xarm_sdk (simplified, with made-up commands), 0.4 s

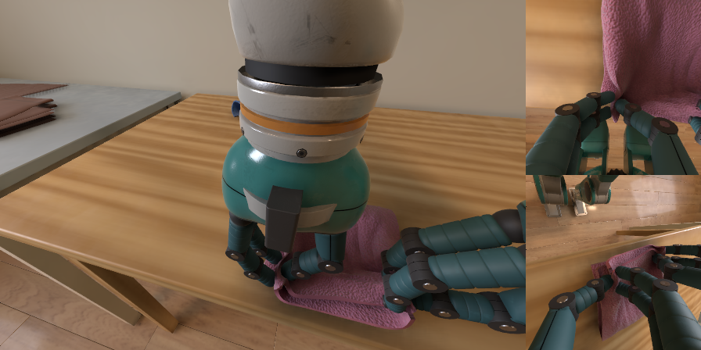R 281 -88 48, 5 50 -87, 6 86 50, 0, tips 0 -8 144, 12 10 146, -12 8 146. L 281 27 39, -1 1 -100, 0 -100 -1, 1, tips 0 11 147, 12 -6 147, -12 -7 147. Base. Head 14 39. Camera 191 21 230, 75 19 -63, 25 -97 0
right.set_servo_cartesian([281.3, -87.7, 48.0, 149.9, 0.6, 175.7])
right.set_gripper_position(1)
right.move_thumb(0.0, -8.1, 144.4)
right.move_index(11.5, 10.3, 146.1)
right.move_middle(-11.5, 8.0, 145.7)
left.set_servo_cartesian([280.7, 26.6, 39.4, -179.4, 0.4, -0.2])
left.set_gripper_position(4)
left.move_thumb(0.0, 11.2, 146.5)
left.move_index(11.5, -6.0, 147.1)
left.move_middle(-11.5, -7.1, 147.3)
base.move(0.0, 0.0, 0.0)
head.move(14.3, 39.0)

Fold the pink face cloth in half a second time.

right.set_servo_cartesian([281.5, -88.7, 43.0, 149.9, 0.6, 175.7])
right.set_gripper_position(0)
right.move_thumb(0.0, -0.4, 141.0)
right.move_index(11.5, 2.9, 143.1)
right.move_middle(-11.5, 3.0, 143.4)
left.set_servo_cartesian([279.8, 26.7, 35.2, -179.4, 0.4, -0.2])
left.set_gripper_position(0)
left.move_thumb(0.0, -1.9, 140.3)
left.move_index(11.5, 2.3, 142.8)
left.move_middle(-11.5, 2.4, 143.1)
base.move(-0.1, 0.0, 0.0)
head.move(14.2, 39.0)
